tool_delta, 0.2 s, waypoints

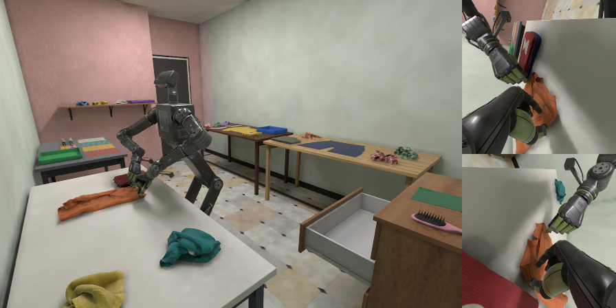R -640 552 1308, -44 84 -32, 59 0 -81, 13, tips 15 27 124, 15 66 125, 6 44 75, -10 40 66, -22 39 60. L -533 554 1181, -44 84 -33, 60 0 -80, 12, tips 15 -27 124, 15 -66 125, 6 -44 75, -10 -40 66, -22 -39 60. Base. Camera 1370, -1 27 96, 100 2 0

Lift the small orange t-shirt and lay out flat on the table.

R503500503500499499501t500500500i500500500m500500500r500500500l500500500 L502500502500499500501t500500500i500500500m500500500r500500499l501500500 B500500500
